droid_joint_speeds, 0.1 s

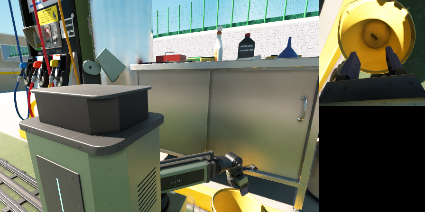R joints 44 12 12 0 -72 0, 394 -337 230, 22 -22 -95, -70 -71 0, 56. Torso joints 84. Base. Camera -429 -312 848, 86 47 -22, 48 -88 -2

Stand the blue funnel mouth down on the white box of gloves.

[0.00, 0.005, 0.005, 0.00, -0.04, 0.00, 0.40, 0.100, 0.000, 0.000, 0.00]
